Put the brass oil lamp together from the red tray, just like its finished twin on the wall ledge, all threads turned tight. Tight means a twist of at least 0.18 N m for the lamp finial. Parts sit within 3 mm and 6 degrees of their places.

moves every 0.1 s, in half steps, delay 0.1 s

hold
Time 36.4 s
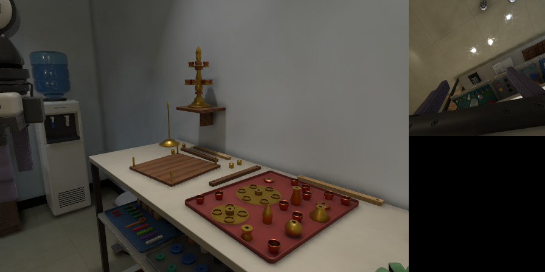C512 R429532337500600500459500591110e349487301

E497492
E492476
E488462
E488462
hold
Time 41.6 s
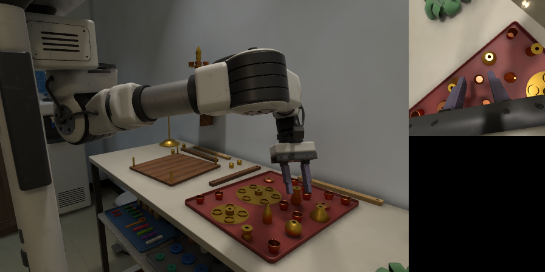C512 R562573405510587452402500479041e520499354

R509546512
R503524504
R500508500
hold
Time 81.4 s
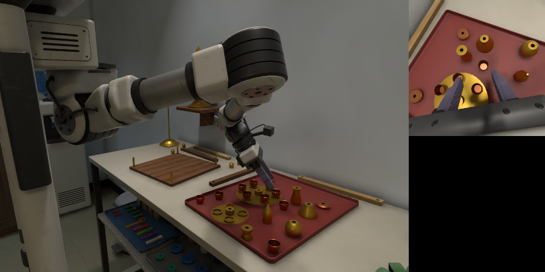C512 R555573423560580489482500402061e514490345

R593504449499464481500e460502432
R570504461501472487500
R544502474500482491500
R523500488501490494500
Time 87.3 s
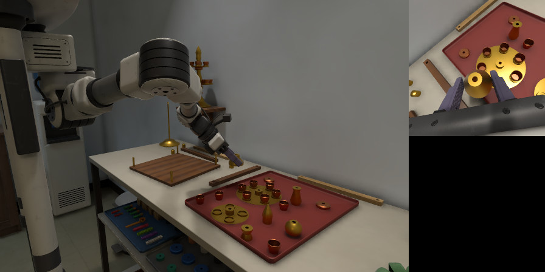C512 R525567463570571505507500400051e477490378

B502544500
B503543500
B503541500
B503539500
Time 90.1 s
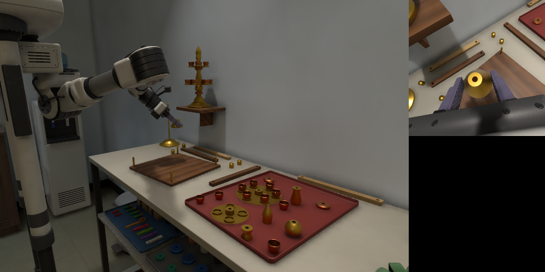C512 R467544532567571523533500406051e464488438

R449474579500484500500e516490582
R463482559500488500500e509492562
R471488548502490501500e502490549
R472488551503490499500e501492551
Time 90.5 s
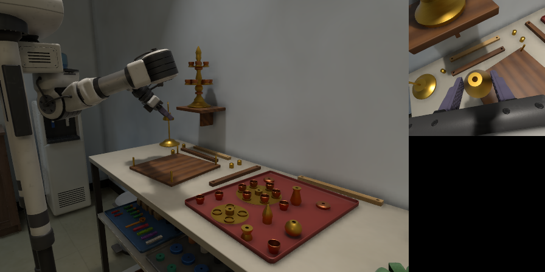C512 R458540546564571529542500409051e466486453

R463480575501486498500
R453474602500482500500
R449468618500480500500
R450466623500478500500
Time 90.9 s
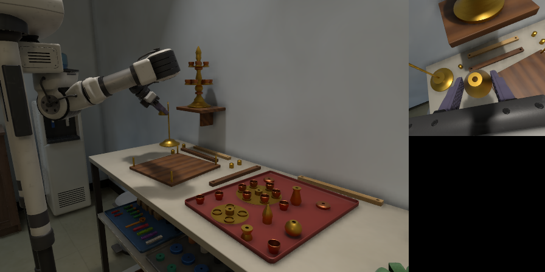C512 R450536566560571536552499415051e465484472

R455462626503478499500
R463460626503478499500e483524596
R471460619500480500500
R478464609500482500500
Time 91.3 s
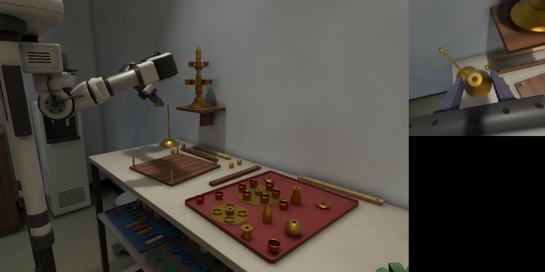C512 R442528592554571545564499423051e461487492

R486470584503486499500
R492480555503490499500
R499490527
hold
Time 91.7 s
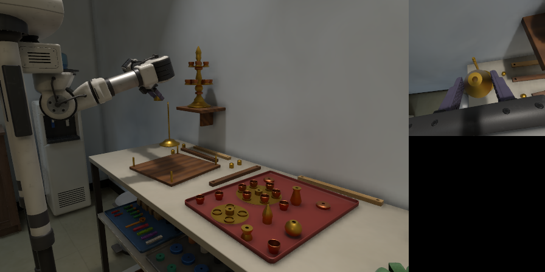C512 R439523605551571549570500428051e458487501

hold
hold
hold
R517500514
R534500530
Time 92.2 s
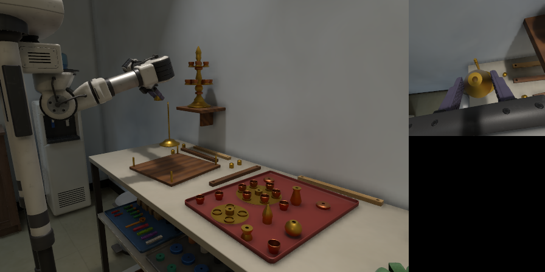C512 R441523606551571549570500428051e458487501

R545502543
R546502544
R536508534e496506511
R522516519
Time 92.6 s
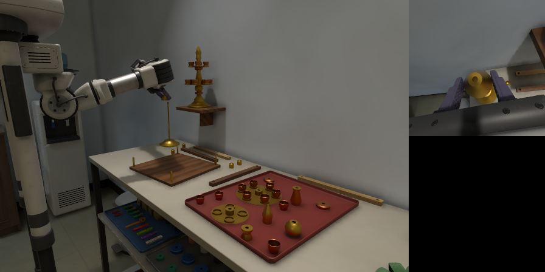C512 R450525615550571549570500428051e457490504

R507520508
R501520503
R500512500
hold
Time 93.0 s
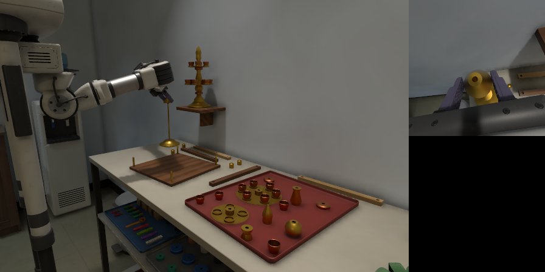C512 R451528616551571549570500428051e457491505

hold
hold
R498526499
R498556499
R500588500
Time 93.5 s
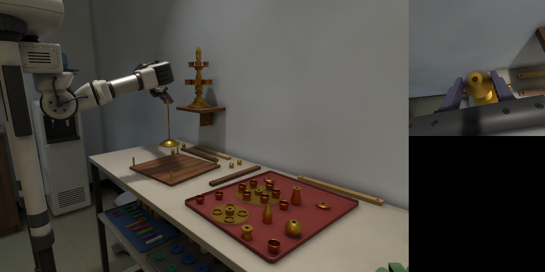C512 R451532616551571549570500428051e458494505

R500604500e508544502
R497612501
R498612499
R500614500
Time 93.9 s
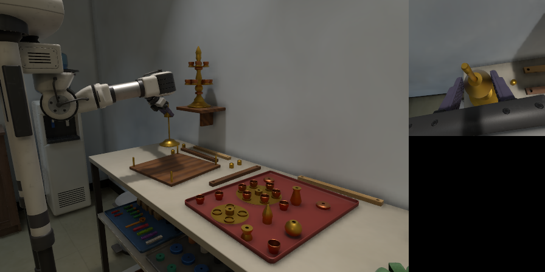C512 R450554616551571549570500428051e459505506

R500612500
R500600500
R498582499e496538507
R501554498
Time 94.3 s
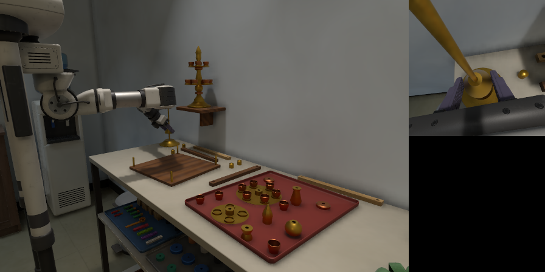C512 R450576616551571549570500428051e458517508

R500530500
R500512500
R498504499
hold
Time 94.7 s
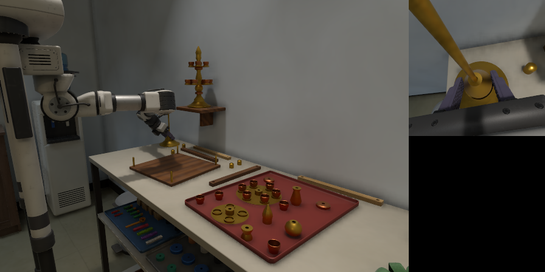C512 R451582616551570550570500428051e458519508

hold
R500500500500500500500
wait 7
R500500500500500500510
hold
hold
hold
R497496496
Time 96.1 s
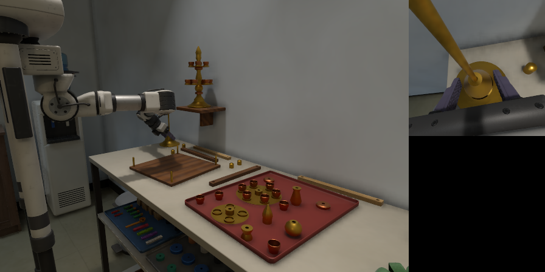C512 R451582616551570550570500428061e458519508

R487484486
R474464472
R465440451
R472426430499504502500
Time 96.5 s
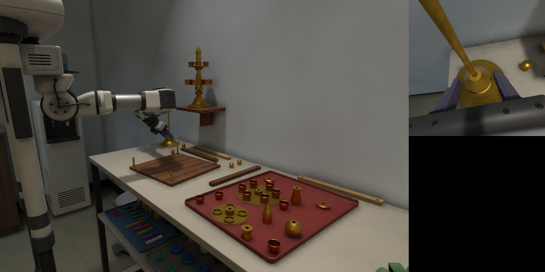C512 R447577612551570550570500429061e460515505

R501426411499508502500
R530436400500510500500e530450416
R549442395498512499500e531454403
R556444391498514499497e526460395
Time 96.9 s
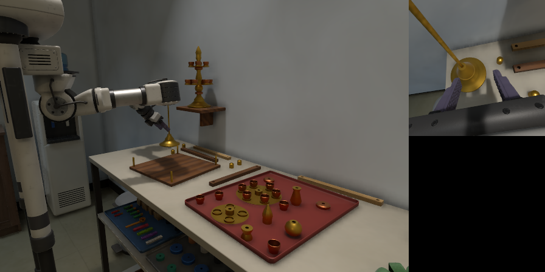C512 R448562593553570547566500425061e466505489

R560448392499514502500e520466390
R565456390499514502500e511470385
R572460391500516500500e505472379
R575468393498516499500
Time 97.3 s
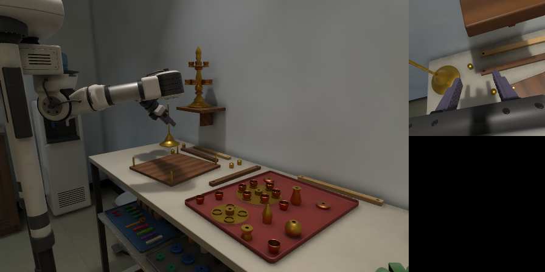C512 R461552570557571542558500419058e469498464

R580474393498516499500
R583482395500516500500
R585490396500514500500
R588496398500514500500e467498390
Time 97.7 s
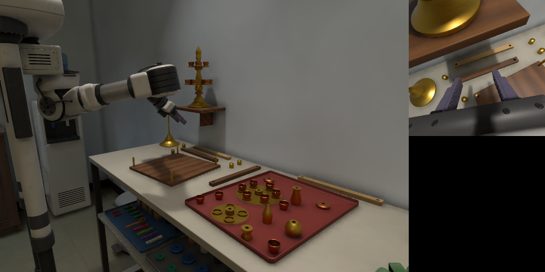C512 R477547548562571535549500413058e466497439

R590498399500516500500
R589498401498516499497
R589500401498516499500
R591502402500516500500
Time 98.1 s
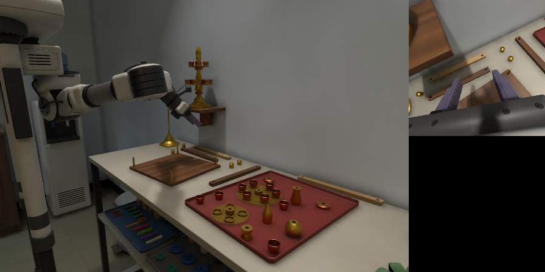C512 R496546527565571528539500408058e458498419

R592508404500514500500
R593514405500514500496e466512447
R594524408500516500500e472512459
R596532414500516500500
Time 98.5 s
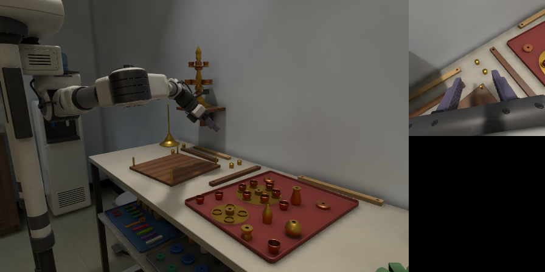C512 R515549506567571521529500404054e451501407

R596538421500514500500
R597546424500514500500
R597554428501514498500
R595560431499514497500
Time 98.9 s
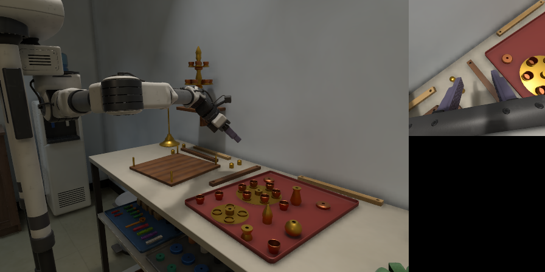C512 R536557489569571513519500402054e450508405

R595562436498512499500
R590564440500512500500
R575572450500510500500
R553578466500508500500e515540522
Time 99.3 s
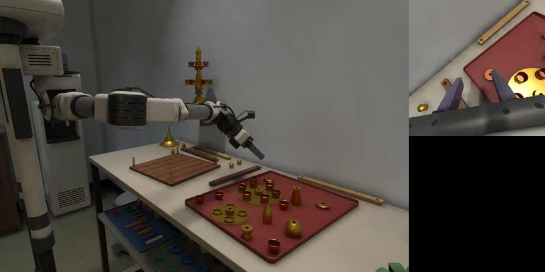C512 R555571476570571507510500400054e453517408

R528566483
R509546496
R502526501
R501508503
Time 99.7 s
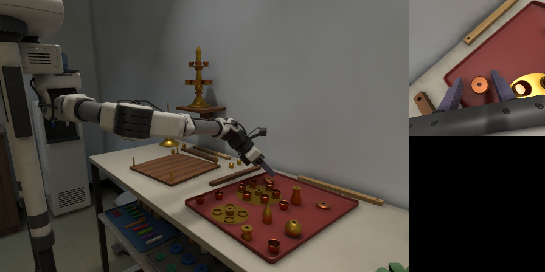C512 R560583472570571505508500400054e454523410

hold
hold
R500512500
R498524499
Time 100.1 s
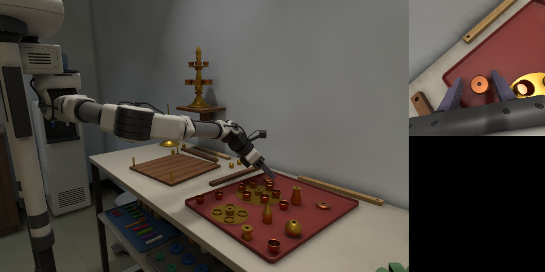C512 R560583472570571505508500400054e454523410

R498526499
R501520498
hold
hold
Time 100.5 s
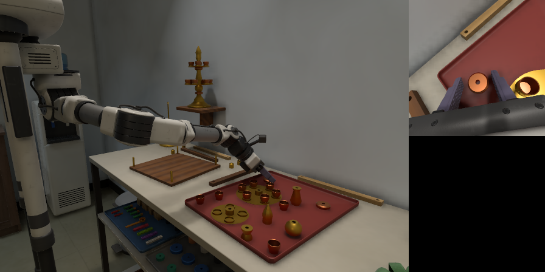C512 R560588472570571505508500400054e454526411

R500500500
R500500500500500500473
hold
hold
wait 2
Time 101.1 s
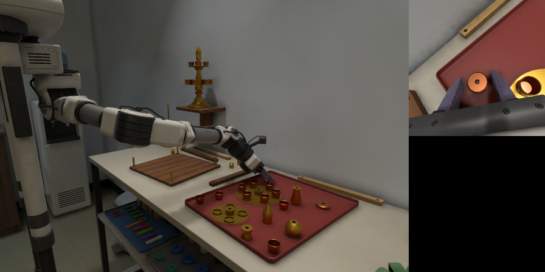C512 R560589472570571505508500400040e454526411

hold
hold
hold
R500474500
R497444501
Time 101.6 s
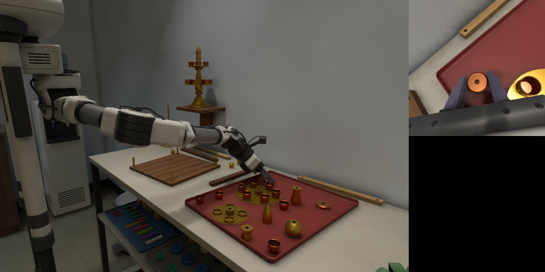C512 R560587472570571505508500400039e454525410

R484410507500498500500
R464392515500496500500
R435396526500492500500
R411412537500490500500e469438465
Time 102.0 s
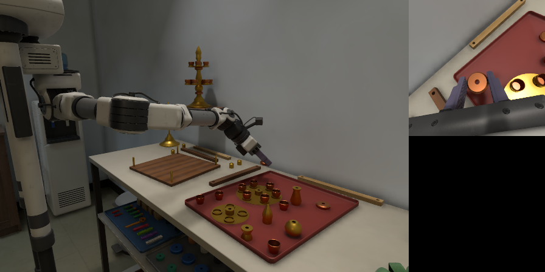C512 R553567475570571508510500401039e451514406

R393426544500488500500
R387434547500488500500
R387440552500488500500
R388444557499488502500
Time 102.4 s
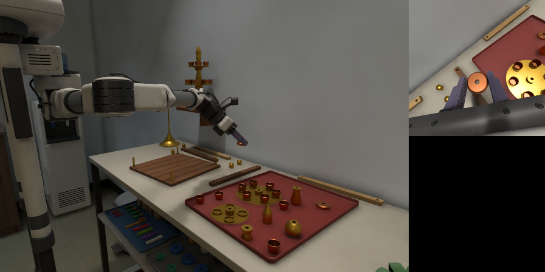C512 R530552485570570513519500402039e445503399

R389448564499486502500
R390452571500484500500
R392460580500484500500e510460524
R396466589502486501500
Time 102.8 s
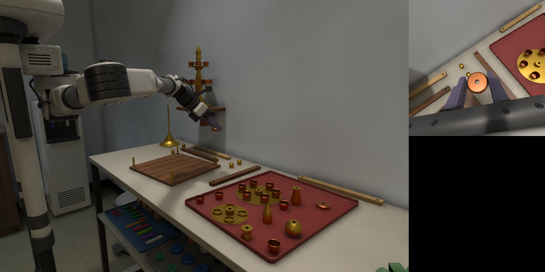C512 R507542499568570520529500404039e444496401

R401470596502486501500
R403476602499484502500
R406480603499484502500
R407482606500484500500e547466592
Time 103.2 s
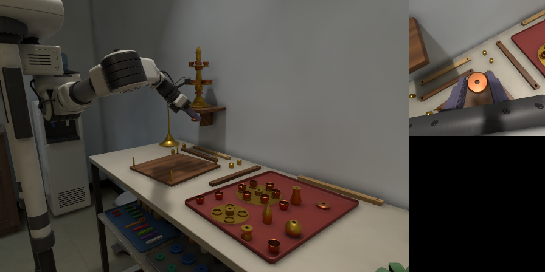C512 R487537520565571527539500408039e453490414

R410482608500484500500e546468603
R412482609500484500500e550494612
R418482610502484501500e548512620
R423484615502484501500e537504628
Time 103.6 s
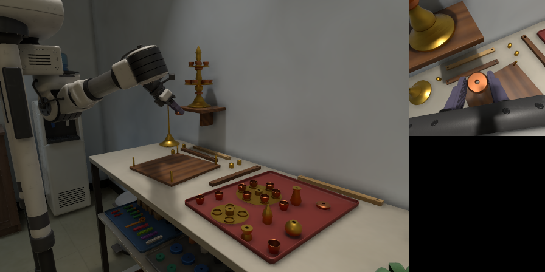C512 R469533543562571535549500413039e463487438

R430482619500484500500
R435482622500484500500
R442480626500484500500e504500630
R448480627500486500500e501522631
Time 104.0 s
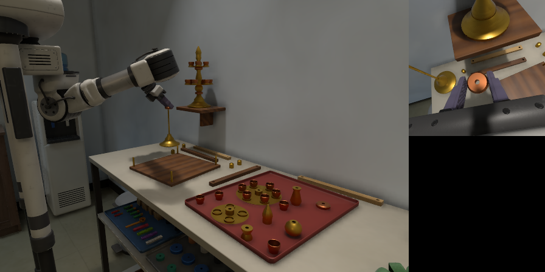C512 R455529568557571541559499419039e466485466

R453482630502486501500
R460482631503486499500
R467482626501486498500
R472482613501488498500
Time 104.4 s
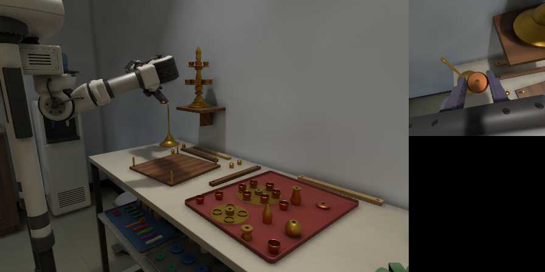C512 R447525596553571546566499425039e461488492

R480486585502490501500
R487490557502492501500
R496496528
hold
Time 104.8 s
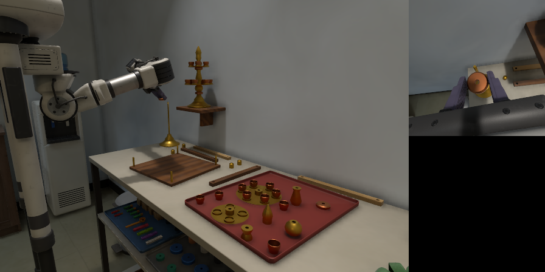C512 R443523609550571549570500429039e457489502

hold
hold
R518500517
R536500534e494502510
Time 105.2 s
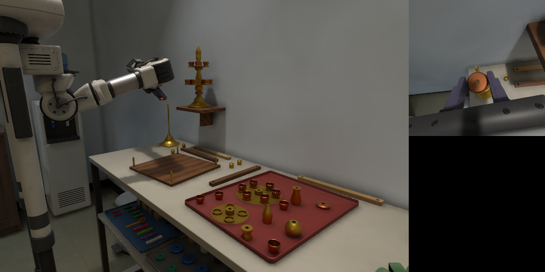C512 R445523610550571549570500429039e457489502

R536508534
R526514523
R514520512
R505522503
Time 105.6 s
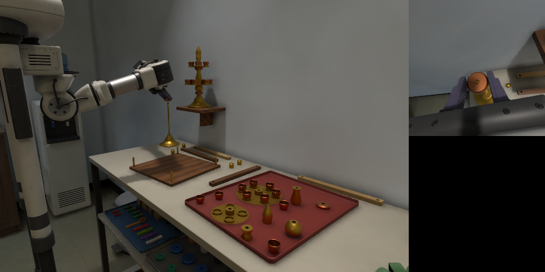C512 R451526615550571549570500429039e456491505

R500514500
hold
hold
hold
R498522499
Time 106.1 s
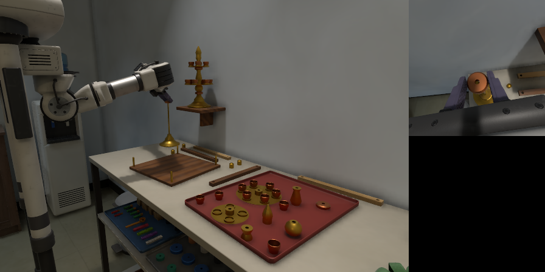C512 R451528615550571549570500429039e457492505

R498546499
R500574500
R500590500e508538502
R500600500e507542504
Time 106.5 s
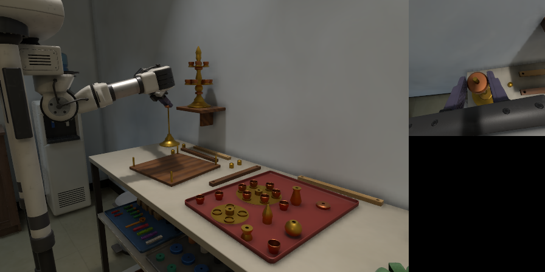C512 R451539615550571549570500429039e458499505

R500600500e505548507
R500600500e504548505
R500596500
R500582500
